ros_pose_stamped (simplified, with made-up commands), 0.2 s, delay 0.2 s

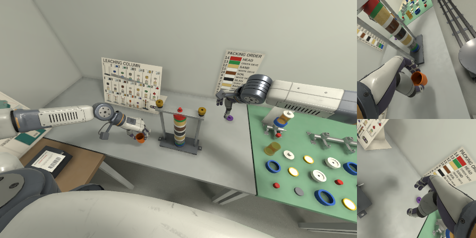R 582 -78 210, 0 0 -100, 93 37 0, 67, tips 15 6 125, 24 88 126, 6 88 125, -10 41 66, -21 39 60. L 401 296 85, 0 0 -100, -37 93 0, 36, tips 15 -20 124, 24 -70 125, 5 -71 125, -10 -41 58, -21 -40 54. Base. Head 15 51. Camera 123 19 655, 61 16 -78, 26 -97 0
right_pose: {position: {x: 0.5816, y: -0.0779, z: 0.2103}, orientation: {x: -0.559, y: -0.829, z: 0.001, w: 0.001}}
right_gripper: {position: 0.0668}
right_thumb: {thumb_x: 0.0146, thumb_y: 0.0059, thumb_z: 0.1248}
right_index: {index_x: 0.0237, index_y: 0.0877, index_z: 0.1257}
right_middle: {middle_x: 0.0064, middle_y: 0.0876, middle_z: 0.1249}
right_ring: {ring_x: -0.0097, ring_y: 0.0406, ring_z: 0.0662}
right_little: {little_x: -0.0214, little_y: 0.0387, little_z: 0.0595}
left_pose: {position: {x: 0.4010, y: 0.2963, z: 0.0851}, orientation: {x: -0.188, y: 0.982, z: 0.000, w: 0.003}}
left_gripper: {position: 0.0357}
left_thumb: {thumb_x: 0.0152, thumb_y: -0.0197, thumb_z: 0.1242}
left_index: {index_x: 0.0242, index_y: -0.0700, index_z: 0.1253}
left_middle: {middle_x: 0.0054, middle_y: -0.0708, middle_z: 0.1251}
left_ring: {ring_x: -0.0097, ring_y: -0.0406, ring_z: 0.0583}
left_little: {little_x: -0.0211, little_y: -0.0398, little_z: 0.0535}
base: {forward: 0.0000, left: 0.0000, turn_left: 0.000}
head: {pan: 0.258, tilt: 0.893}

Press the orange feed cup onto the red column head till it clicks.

right_pose: {position: {x: 0.6400, y: -0.1182, z: 0.1550}, orientation: {x: -0.552, y: -0.834, z: -0.001, w: 0.000}}
right_thumb: {thumb_x: 0.0142, thumb_y: 0.0056, thumb_z: 0.1241}
right_index: {index_x: 0.0236, index_y: 0.0877, index_z: 0.1257}
right_middle: {middle_x: 0.0063, middle_y: 0.0877, middle_z: 0.1249}
right_ring: {ring_x: -0.0098, ring_y: 0.0405, ring_z: 0.0657}
right_little: {little_x: -0.0211, little_y: 0.0388, little_z: 0.0596}
left_pose: {position: {x: 0.4693, y: 0.2750, z: 0.1611}, orientation: {x: -0.216, y: 0.976, z: 0.001, w: 0.003}}
left_gripper: {position: 0.0211}
left_thumb: {thumb_x: 0.0181, thumb_y: -0.0506, thumb_z: 0.1147}
left_index: {index_x: 0.0220, index_y: -0.0532, index_z: 0.1205}
left_middle: {middle_x: 0.0053, middle_y: -0.0554, middle_z: 0.1193}
left_ring: {ring_x: -0.0097, ring_y: -0.0413, ring_z: 0.0568}
left_little: {little_x: -0.0209, little_y: -0.0403, little_z: 0.0525}
base: {forward: 0.0000, left: -0.0001, turn_left: 0.000}
